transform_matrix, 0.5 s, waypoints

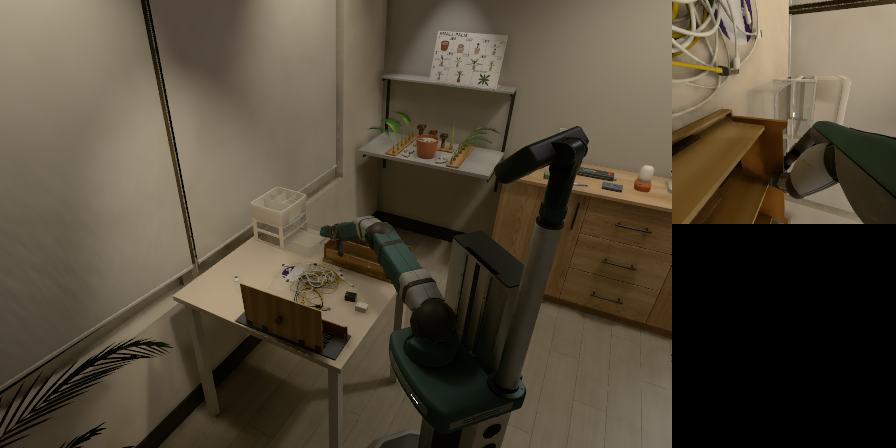R 41 -843 84, -51 -55 -66, 68 -73 7, 0, tips 16 39 124, 17 53 126, 6 45 63. Base. Camera 602 769 1151, -29 -81 -51, -94 33 0
matrix: 0.517 0.685 -0.514 0.041 0.416 -0.725 -0.549 -0.843 -0.748 0.070 -0.659 0.084; gripper: 0.000; thumb: 0.016 0.039 0.124; index: 0.017 0.053 0.126; middle: 0.006 0.045 0.063
base: 0.000 0.000 0.000

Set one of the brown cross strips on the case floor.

matrix: 0.517 0.686 -0.513 0.040 0.416 -0.724 -0.550 -0.843 -0.748 0.071 -0.660 0.076; thumb: 0.018 0.052 0.119; index: 0.018 0.042 0.122
